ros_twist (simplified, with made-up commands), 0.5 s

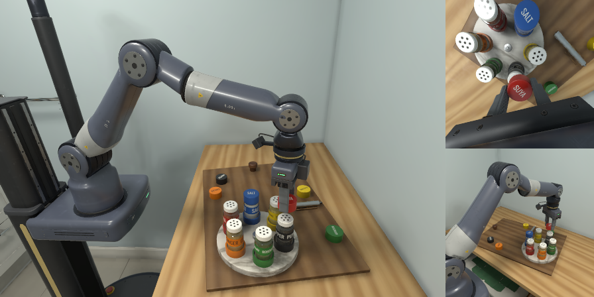R 637 -113 167, 2 -1 -100, 38 93 0, 44. Base. Camera 550 -625 556, -11 90 -43, 99 9 -6

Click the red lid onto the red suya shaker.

twist: {linear: {x: -0.211, y: 0.058, z: -0.006}, angular: {x: 0.00, y: 0.00, z: 0.00}}
gripper: {position: 0.031}
cmd_vel: {linear: {x: 0.000, y: 0.000}, angular: {z: 0.000}}
